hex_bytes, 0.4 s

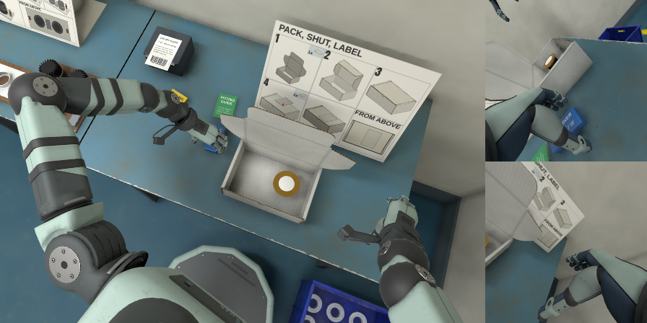R 282 709 95, 0 100 0, 58 0 82, 81, tips 13 -10 103, 18 89 104, 3 90 105, -11 90 102. L -109 940 346, 0 100 -1, -94 1 34, 74, tips 13 4 104, 18 -81 105, 3 -83 105, -10 -84 102. Base. Camera 1777, -1 95 30, 100 1 0

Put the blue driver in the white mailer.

8008008008008008000008008008008008008008008008008008008006AE7AF8DB8008008003EC8027CB8077FD8238008018267FF8018347FF800800800
